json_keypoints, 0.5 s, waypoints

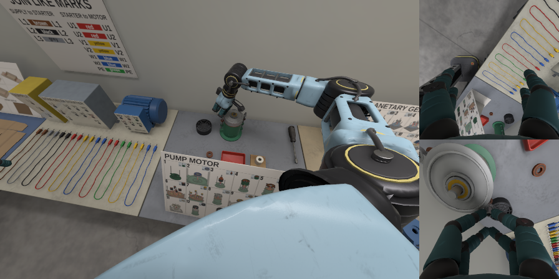R 538 -292 163, 22 10 -97, -40 92 0, 4, tips 18 -10 130, 19 10 131, -19 5 130, -19 -5 130. L 399 384 354, 0 0 -100, 100 0 0, 112, tips 19 66 131, 19 -66 131, -19 -66 131, -19 66 131. Base. Head -26 57. Camera 116 -29 684, 48 -24 -84, -43 -90 0
{"right": {"points": [511.7, -303.6, 279.8, 542.4, -302.7, 163.2, 532.8, -280.8, 163.3], "thumb": [18.4, -10.4, 130.1], "index": [18.6, 9.7, 130.7], "middle": [-18.6, 5.1, 130.2], "ring": [-18.6, -5.2, 130.2]}, "left": {"points": [399.3, 383.5, 473.6, 464.8, 383.6, 353.3, 333.1, 383.6, 353.8], "thumb": [18.6, 66.1, 131.0], "index": [18.6, -66.1, 131.0], "middle": [-18.6, -66.1, 131.0], "ring": [-18.6, 66.1, 131.0]}, "base": [0.0, 0.0, 0.000], "head": [-0.450, 1.000]}

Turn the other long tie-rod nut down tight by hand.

{"right": {"points": [512.2, -292.5, 280.0, 530.9, -317.0, 163.6, 542.2, -300.5, 163.7], "thumb": [18.5, 5.2, 122.5], "index": [18.6, -14.8, 116.7], "middle": [-18.6, -16.9, 116.7], "ring": [-18.6, 17.1, 116.7]}, "left": {"points": [399.1, 383.2, 473.7, 464.6, 383.3, 353.5, 332.9, 383.2, 353.8]}, "base": [-0.1, 0.0, 0.000], "head": [-0.447, 1.000]}
